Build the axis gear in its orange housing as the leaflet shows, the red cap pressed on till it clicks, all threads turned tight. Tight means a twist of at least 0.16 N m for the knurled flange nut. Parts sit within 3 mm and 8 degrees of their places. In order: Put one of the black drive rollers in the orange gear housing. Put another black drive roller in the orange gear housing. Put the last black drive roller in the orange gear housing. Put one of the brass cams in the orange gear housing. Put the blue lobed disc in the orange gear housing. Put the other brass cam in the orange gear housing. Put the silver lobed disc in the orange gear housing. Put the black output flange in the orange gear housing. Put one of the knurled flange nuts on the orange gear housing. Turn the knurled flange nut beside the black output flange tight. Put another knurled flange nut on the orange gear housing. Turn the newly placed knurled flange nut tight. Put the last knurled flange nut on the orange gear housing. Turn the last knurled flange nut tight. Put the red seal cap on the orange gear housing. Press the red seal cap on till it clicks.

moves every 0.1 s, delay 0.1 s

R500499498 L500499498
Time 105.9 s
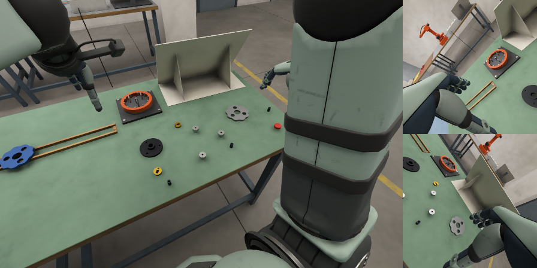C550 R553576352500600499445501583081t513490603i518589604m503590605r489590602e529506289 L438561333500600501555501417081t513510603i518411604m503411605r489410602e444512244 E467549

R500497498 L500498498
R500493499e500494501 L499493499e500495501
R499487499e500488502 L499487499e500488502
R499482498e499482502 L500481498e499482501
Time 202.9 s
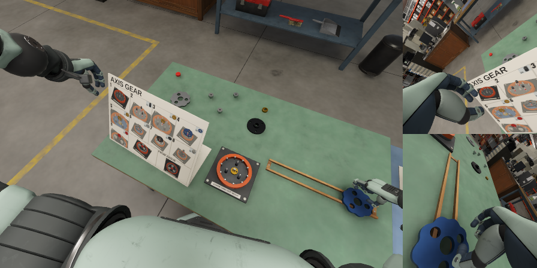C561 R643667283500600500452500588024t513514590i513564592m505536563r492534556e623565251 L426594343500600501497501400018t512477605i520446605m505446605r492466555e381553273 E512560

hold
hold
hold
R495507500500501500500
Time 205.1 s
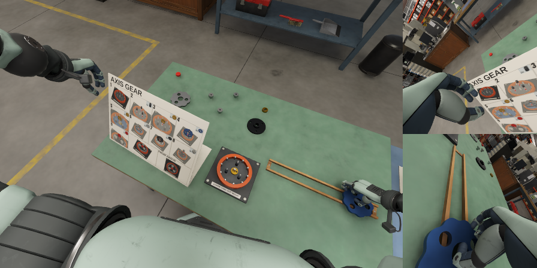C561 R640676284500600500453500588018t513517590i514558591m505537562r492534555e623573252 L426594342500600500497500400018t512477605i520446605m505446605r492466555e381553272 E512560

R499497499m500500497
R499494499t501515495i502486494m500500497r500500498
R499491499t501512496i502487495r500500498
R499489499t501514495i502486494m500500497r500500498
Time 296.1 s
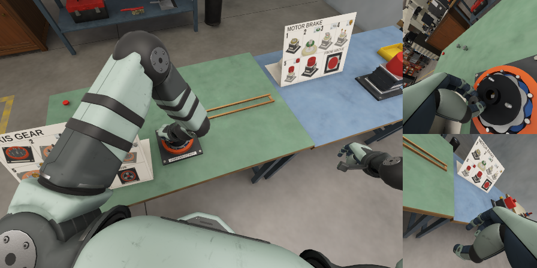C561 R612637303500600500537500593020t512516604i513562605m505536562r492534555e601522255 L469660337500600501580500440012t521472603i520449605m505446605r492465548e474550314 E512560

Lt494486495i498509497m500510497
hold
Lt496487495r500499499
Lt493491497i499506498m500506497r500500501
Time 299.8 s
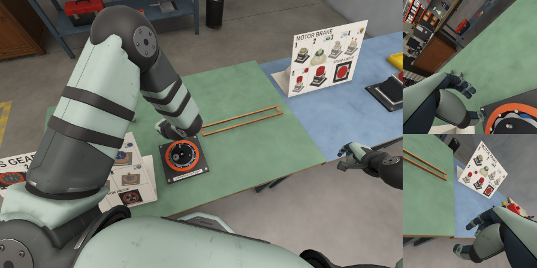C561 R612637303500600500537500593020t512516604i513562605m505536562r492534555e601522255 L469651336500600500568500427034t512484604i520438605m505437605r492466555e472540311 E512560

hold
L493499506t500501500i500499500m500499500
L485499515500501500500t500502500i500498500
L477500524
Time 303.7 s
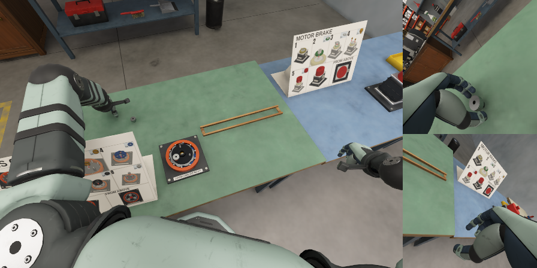C561 R612636303500600500537500593020t512516604i513562605m505536562r492534555e601522255 L395672381500600500558501418037t512486604i520436605m505436605r492466555e424569318 E512560

hold
Lt500496500i500503500m500503500
Lt500495500i500504500m500504500
Lt500495500i500504500m500504500
Lt500495500i500504500m500504500
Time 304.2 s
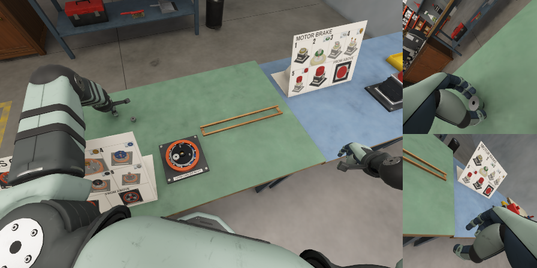C561 R612636303500600500537500593020t512516604i513562605m505536562r492534555e601522255 L395672381500600500558501418031t512482604i520439605m505439605r492466555e424569318 E512560

Lt500496500i500504500m500504500
Lt500496500i500504500m500504500
Lt500496500i500504500m500504500
Lt500496500i500504500m500504500
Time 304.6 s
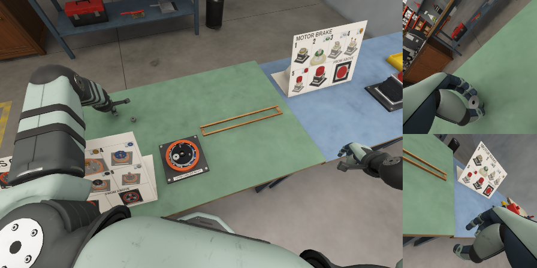C561 R612636303500600500537500593020t512516604i513562605m505536562r492534555e601522255 L395672381500600500558501418022t513478605i520443605m505444605r492466555e424569318 E512560

Lt500501500i500504500m500499500
Li500505500m500499500
Lt500494498i500501499m500503499
Lt501488497i500502499m500505499r500500498
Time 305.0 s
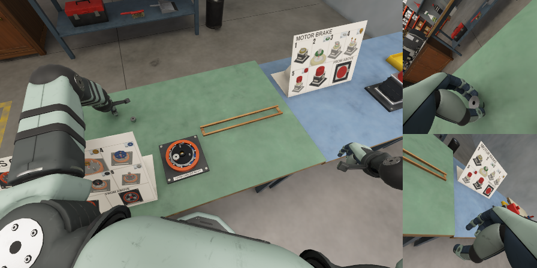C561 R612636303500600500537500593020t512516604i513562605m505536562r492534555e601522255 L395672381500600500558501418020t512478605i520447605m505444605r492466555e424569318 E512560

L500495498t501490498i500500499m500504499
L500486499i500501500m500504499r500500497
L506477498t500492498i499503499m500506498
L516470495i499504499r500500498
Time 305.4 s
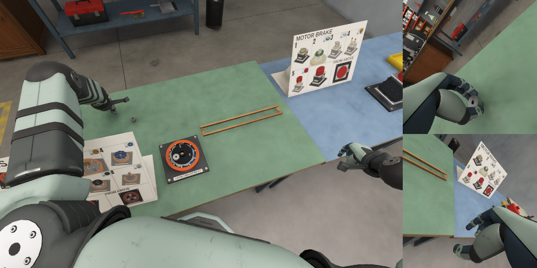C561 R612636303500600500537500593020t512516604i513562605m505536562r492534555e602522255 L396668380500600501558501418017t513475604i520446605m505444606r492466553e424564317 E512560

L531471491t500492498r500500498
L545479488500499500500r500500498
L554486486t500491497m500507497r500500498
L557489485500499500500
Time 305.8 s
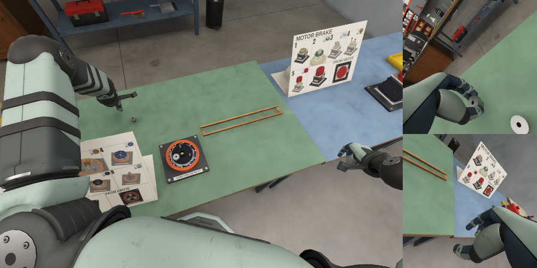C561 R612636303500600500537500593020t512516604i513562605m505536562r492534555e601522255 L413658376500600501558501419017t513475604i519447605m505444605r492466550e432552318 E512560

L557489484t500491498r500500498
L556489483500499500500
L554489480
L552489476499499500500m499506498r500499499
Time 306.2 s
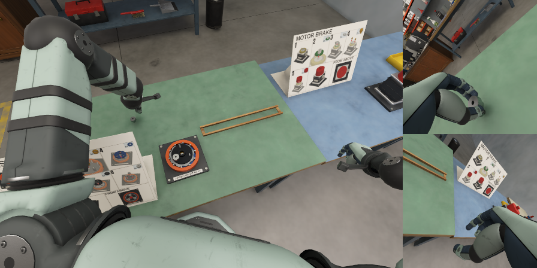C561 R612636303500600500537500593020t512516604i513562605m505536562r492534555e601522255 L436654370500600501559501419017t513475604i519447605m506445605r492466549e445545317 E512560

L550489471
L546490465500499500500
L543490460500499500500
L541491457t499491498r500499499
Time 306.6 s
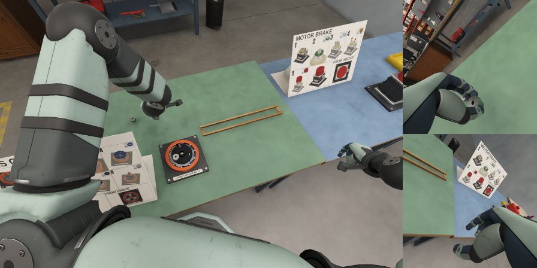C561 R612637303500600500537500593020t512516604i513562605m505536562r492534555e601522255 L456650356500600501560501420017t513475604i519447605m505445605r492465548e458540315 E512560

L540493456499499500500
L539496455
L539498455500499500500
L539499455500499500500e537504487
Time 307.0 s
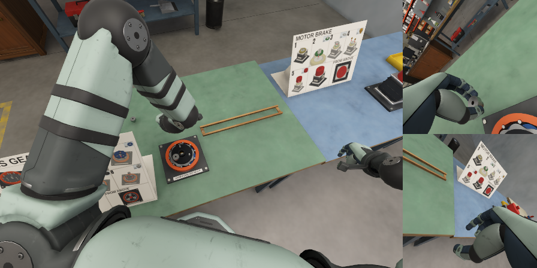C561 R612637303500600500537500593020t512516604i513562605m505536562r492534555e601522255 L473648338500600501561501421017t513475605i519447605m505445605r492464547e474538310 E512560

L536502458e527511493
L532507462e519521500
L523513473e514525504
L512517486
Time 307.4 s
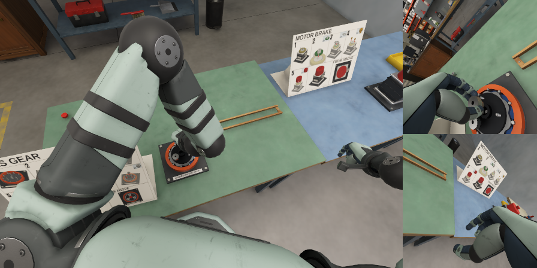C561 R612636303500600500537500593020t512516604i513562605m505536562r492534555e600522256 L487650323500600501561501421017t513475605i519447605m505445605r492464547e483544309 E512560

L503515495
hold
hold
hold
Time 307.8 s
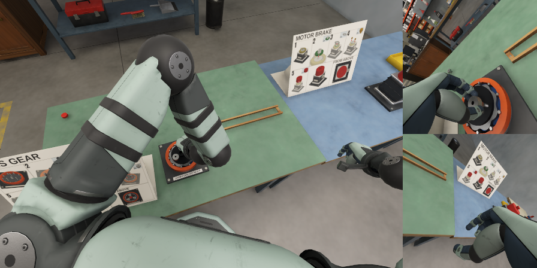C561 R612636303500600500537500593020t512516604i513562605m505536562r492534555e601522255 L488655322500600500562501421017t513475605i519447605m505445605r492464547e485548309 E512560

hold
hold
L498500500
L497500500
hold
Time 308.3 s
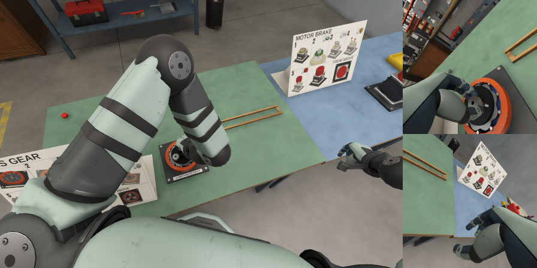C561 R612636303500600500537500593020t512516604i513562605m505536562r492534555e601522255 L488655322500600500562501421017t513475605i519447605m505445605r492464547e485548309 E512560

hold
hold
L501501500
L502503501t499491497i500502500
L501503500
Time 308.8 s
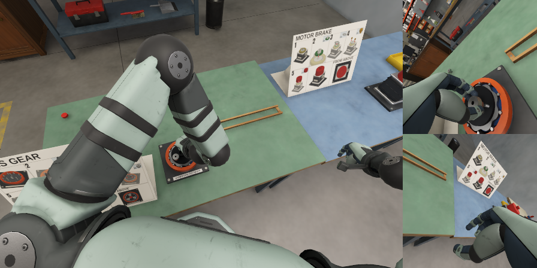C561 R612636303500600500537500593020t512516604i513562605m505536562r492534555e601522255 L488655322500600500562501421017t513475605i519447605m505445605r492464547e485549309 E512560

hold
hold
hold
L499502499
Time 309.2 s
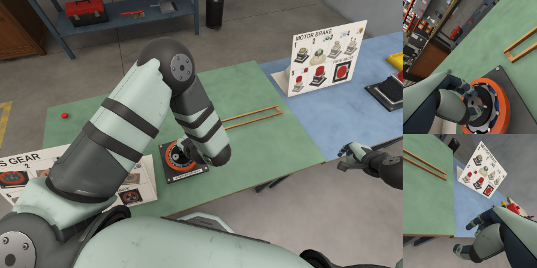C561 R612636303500600500537500593020t512516604i513562605m505536562r492534555e601522255 L488656322500600500561501421017t512475604i520447605m505444605r492464547e485549309 E512560

L499504499
L499505499
L499504499
L499502499
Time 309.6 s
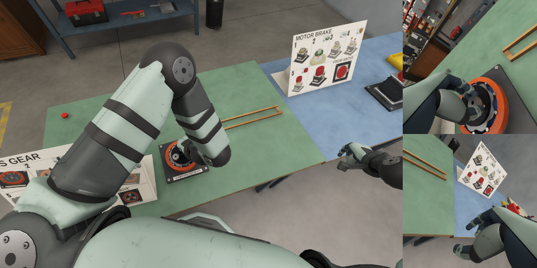C561 R612636303500600500537500593020t512516604i513562605m505536562r492534555e601522255 L488658322500600500562500421017t512475604i520447605m505444605r492464547e486551309 E512560

L499501499
hold
hold
L499500499500509500500e491505507
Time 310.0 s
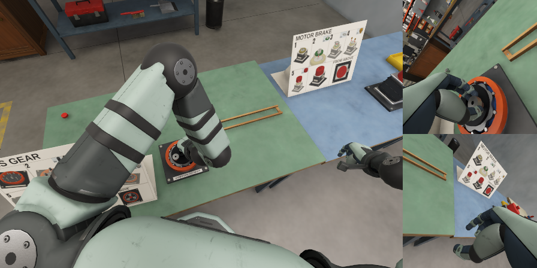C561 R612636303500600500537500593020t512516604i513562605m505536562r492534555e601522255 L489658322500600500562501421017t512475604i520447605m505444605r492464547e486552309 E512560

L499501499500520499500
L498502500500533499500e486501508
L498501500500542500500
L498501499500544500500t499489497i500503499m500507498
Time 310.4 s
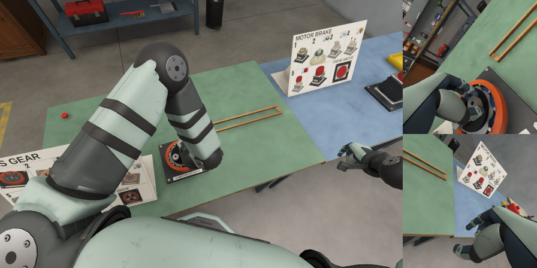C561 R612636303500600500537500593020t512516604i513562605m505536562r492534555e600522256 L489659323500600500523500403016t513476604i520448605m505446605r492464547e481552313 E512560

L498501499500542499500t499487496m500507497e475485507
L498500500500531499500t498486496i499504499e480484503
L498499501501515500500i499503499
hold
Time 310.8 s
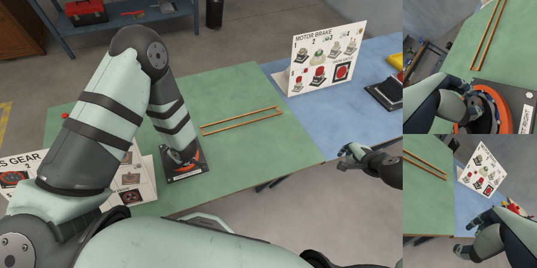C561 R612637303500600500537500593020t512516604i513562605m505536562r492534555e601522256 L489659322500600500481500402016t514476604i520448605m505446604r492464547e475548314 E512560

Lt497487496
hold
L498500501t499493498i500502499m500503499
Lt501500500i500499500m500501500
Lt500501500m500499500
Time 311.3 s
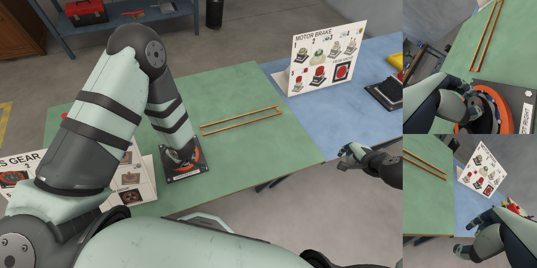C561 R612637303500600500537500593020t512516604i513562605m505536562r492534555e601522256 L489659322500600501480501402016t514476604i520448605m505446604r492464547e474547314 E512560

Li500499500m500499500
Lt499500500i500499500m500498500
Lt499500500i500498500m500498500
Lt499504499i500494500m500495500
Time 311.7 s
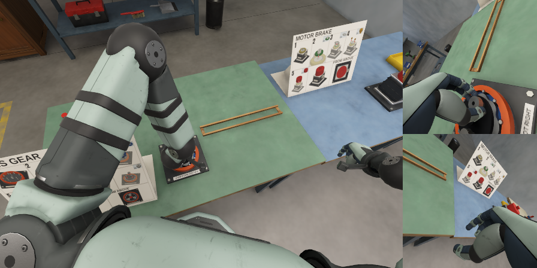C561 R612637303500600500537500593020t512516604i513562605m505536562r492534555e601522256 L489659323500600501480501402021t515479605i520447605m505444605r492464547e474547314 E512560

Lt498508499i500490500m500491500r500501504
Lt498509499r500502505
Lt499505500i500494500r500502506
Lr500501505
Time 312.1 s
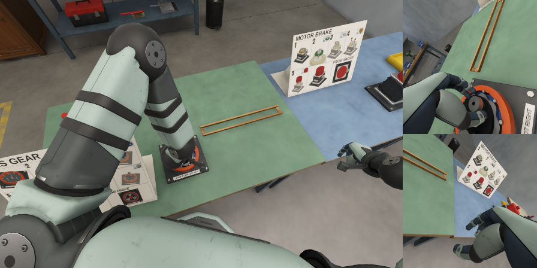C561 R612637303500600500537500593020t512516604i513562605m505536562r492534555e601522255 L489659323500600501480501402037t513486604i520437605m505436605r492466551e474547314 E512560

Lt500499501m501500501
L497499504
L494499513r500500501
L493499518500500499500
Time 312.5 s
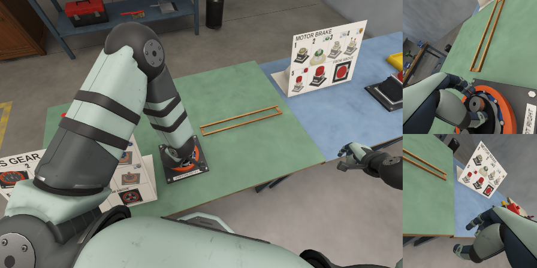C561 R612637303500600500537500593020t512516604i513562605m505536562r492534555e601522256 L487659325499600501480500402039t513488605i520436605m506435606r492466555e470546315 E512560

L495499518
L500499515
L507499512t501492499
L512499508t503491499
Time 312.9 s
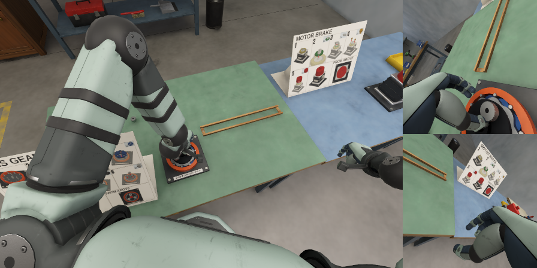C561 R612636303500600500537500593020t512516604i513562605m505536562r492534555e602522256 L487659331500600500480500402043t508491605i520436605m506436606r492466555e467545316 E512560

L515499502t505490499
L515499495t508493500
L511500489t509498501
L505500485t507502501
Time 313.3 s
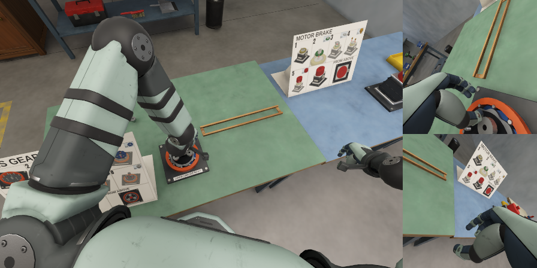C561 R612637303500600500537500593020t512516604i513562605m505536562r492534555e601522255 L492659330500600501480501402030t512478603i520436605m506436606r492466555e470546314 E512560

L499500484t505505501
L493500487t502507501
L488500492t499508501
L485501497t496509501
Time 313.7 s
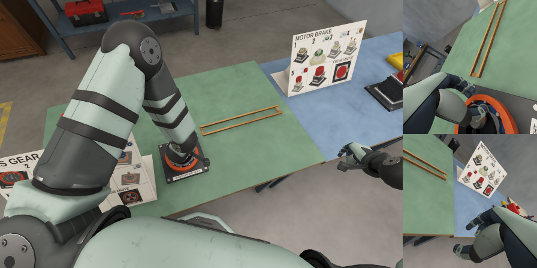C561 R612637303500600500537500593020t512516604i513562605m505536562r492534555e600522255 L491659326500600501480501402033t519481604i520436605m506436606r492466555e472546314 E512560

L485500503t494506500
L487500508t493504500
L492499513t492499500
L499499514t491494500
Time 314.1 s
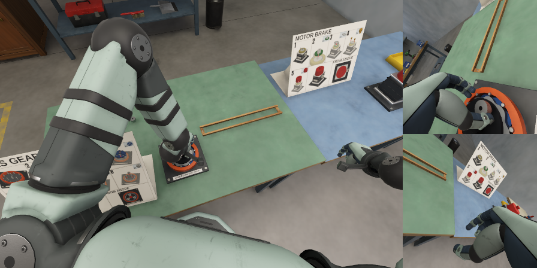C561 R612636303500600500537500593020t512516604i513562605m505536562r492534555e601522256 L487659328500600500480500402047t518496604i520436605m506436606r492466555e468546316 E512560

L505499513t492489500
L511499509t496486500
L514499503t501486500
L515499496t506488500
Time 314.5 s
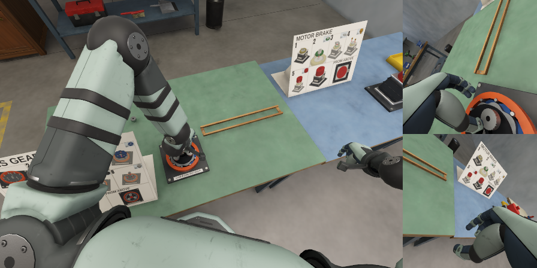C561 R612636303500600500537500593020t512516604i513562605m505536562r492534555e601522255 L490659332500600501480501402039t503487604i520436605m506436606r492466555e468545315 E512560

L512499490t509492500
L506500486t510498500
L499501485t509504501
L493501486t507508501
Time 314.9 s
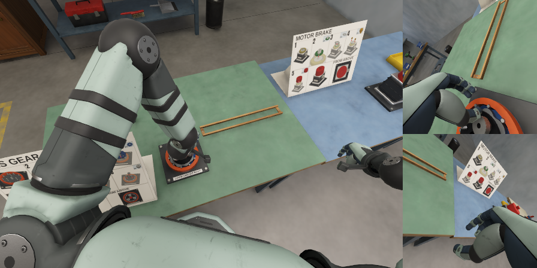C561 R612637303500600500537500593020t512516604i513562605m505536562r492534555e601522255 L492659328500600501480501402025t513473602i520436605m506436606r492466555e471546314 E512560

L488501489t504512502
L485501495t499514502
L484501502t495515502
L486501507t494514502
